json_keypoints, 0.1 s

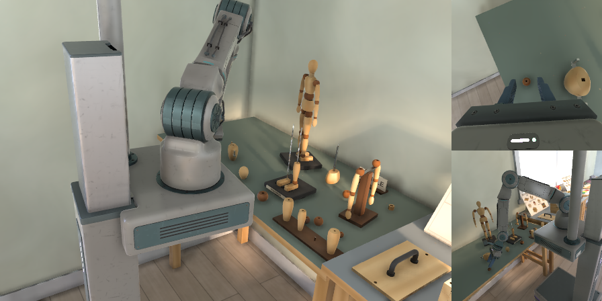R 322 513 60, 17 57 -80, 96 -28 0, 45. Base. Camera -261 -812 703, 41 81 -41, 90 -44 4
{"arm": {"points": [302.1, 444.4, 156.7, 291.1, 522.3, 60.4, 353.4, 504.3, 60.6]}, "base": [0.0, 0.0, 0.000]}

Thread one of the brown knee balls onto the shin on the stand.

{"arm": {"points": [300.3, 447.5, 138.2, 289.2, 526.7, 43.0, 351.7, 509.3, 43.3]}}
